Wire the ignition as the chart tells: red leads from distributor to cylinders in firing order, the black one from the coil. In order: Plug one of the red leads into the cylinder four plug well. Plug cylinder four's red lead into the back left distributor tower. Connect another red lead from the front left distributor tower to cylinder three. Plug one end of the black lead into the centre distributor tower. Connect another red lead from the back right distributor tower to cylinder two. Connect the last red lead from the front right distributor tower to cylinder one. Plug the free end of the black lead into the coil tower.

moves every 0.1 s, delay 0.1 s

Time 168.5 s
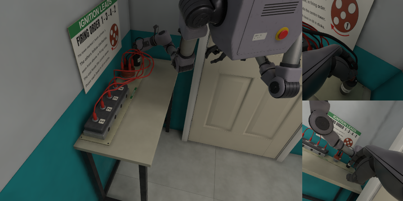C543 R586661514437577509427438528028t514525624i522569625m505568626r489540566l473538560e644642426 L476670572458557570586500551009t515464624i522439626m505442625r488457556l472460551e540641474

L500505500
L500504500
L500505501
L499505502
hold
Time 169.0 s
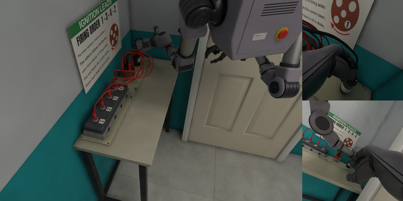C543 R586661514437577509427438528028t514525624i522569625m505568626r489540566l473538560e644642426 L476671572458557571586500551009t515464624i522439626m505442625r488457556l472460551e540641474

L500506502
L500506502
hold
hold
L500502500
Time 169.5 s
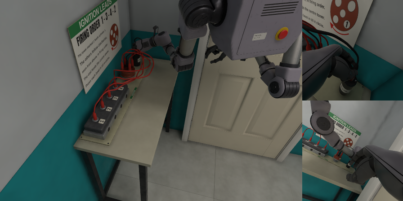C543 R585661514437577509427438528028t514525624i522569625m505568626r489540566l473538560e644642426 L475671573458557570586501551009t516464624i522439626m505442625r488457556l472460551e540641475

L500499499
L500497500
L499495501
hold
L500498500
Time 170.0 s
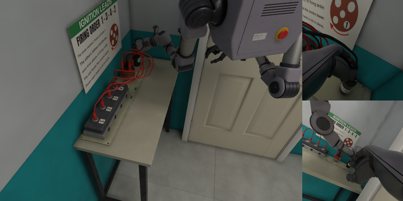C543 R586661514437578509427438528028t514525624i522569625m505568626r489540566l473538560e644642426 L475670573458558570586500551009t515464624i522439626m505442625r488457556l472460551e540641475

hold
hold
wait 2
Lt507464482i498524488
hold
L499500499
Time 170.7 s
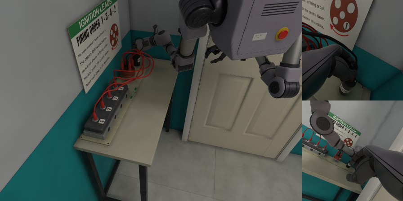C543 R586661514437577509427438528028t514525624i522569625m505568626r489540566l473538560e644642426 L475669573458557570586500551009t514464624i522440625m505442625r488457556l472460551e540641475

L499502499
L499505500
L500505500
L500504500
L500503501
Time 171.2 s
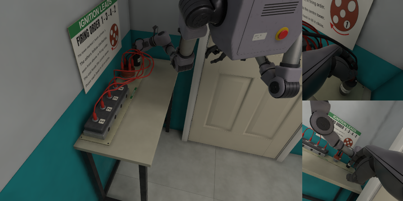C543 R586661514437578509427438528028t514525624i522569625m505568626r489540566l473538560e644642426 L475671572458557570586500551009t514465624i522440625m505442625r488457556l472460551e540641475

L499503502t508463481i498523489
L499502502
L499502503
hold
L499501503
